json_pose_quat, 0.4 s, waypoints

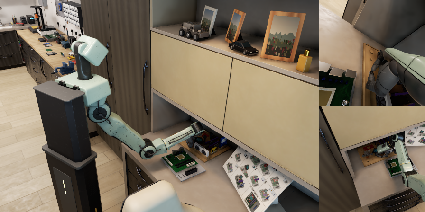R 666 -226 33, 10 -1 -100, 71 70 6, 5, tips 22 39 128, 24 71 131, 8 53 78, -13 51 69. Base. Camera -702 -895 1148, 73 49 -47, 56 -83 1
{"arm": {"position": [0.666, -0.226, 0.033], "rotation": [0.047, 0.386, 0.921, 0.013], "gripper": 0.005, "thumb": [0.022, 0.039, 0.128], "index": [0.024, 0.071, 0.131], "middle": [0.008, 0.053, 0.078], "ring": [-0.013, 0.051, 0.069]}, "base": [0.000, 0.000, 0.000]}

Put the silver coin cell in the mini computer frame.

{"arm": {"position": [0.590, -0.192, 0.065], "rotation": [0.106, 0.397, 0.911, 0.009], "gripper": 0.000, "thumb": [0.023, 0.042, 0.127], "index": [0.024, 0.068, 0.130], "middle": [0.008, 0.052, 0.078]}}
